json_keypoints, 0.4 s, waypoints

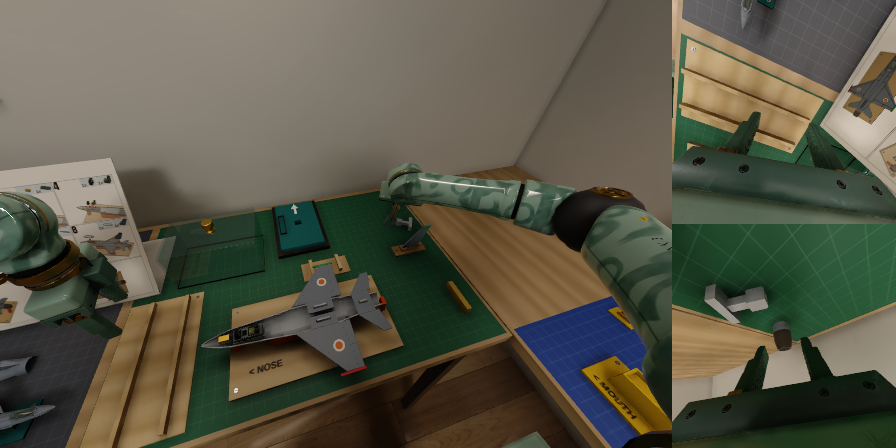R 687 -363 854, 62 -35 -70, 50 87 0, 46. L 481 295 892, 0 -1 -100, 98 18 0, 64. Base. Camera 185 -23 1287, 70 -20 -68, -28 -96 0
{"right": {"points": [612.8, -321.1, 938.4, 670.3, -392.1, 853.9, 703.3, -334.8, 854.1]}, "left": {"points": [481.1, 296.4, 1012.3, 522.6, 303.0, 892.4, 440.1, 287.6, 892.3]}, "base": [0.0, 0.0, 0.000]}

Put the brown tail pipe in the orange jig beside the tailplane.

{"right": {"points": [631.9, -331.7, 914.9, 689.7, -403.2, 831.0, 722.7, -345.9, 831.0]}, "left": {"points": [481.1, 296.7, 1012.5, 522.7, 303.2, 892.5, 440.1, 287.9, 892.5]}, "base": [0.0, -0.1, 0.000]}
